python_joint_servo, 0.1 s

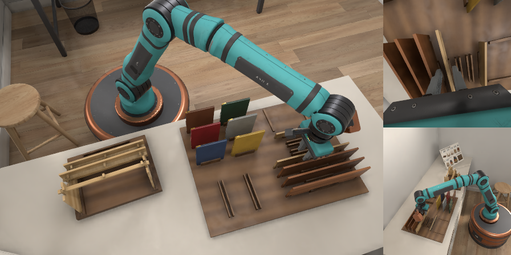R joints -24 23 75 0 81 -53, 814 342 87, 0 0 -100, -97 23 0, 26. Base. Camera 998 -154 930, -45 23 -86, 47 88 -1
arm.servo_j([-0.426, 0.401, 1.315, 0.001, 1.419, -0.917])
arm.gripper.move(0.026)
base.move(0.000, 0.000, 0.000)

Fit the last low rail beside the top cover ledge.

arm.servo_j([-0.426, 0.405, 1.352, 0.002, 1.376, -0.917])
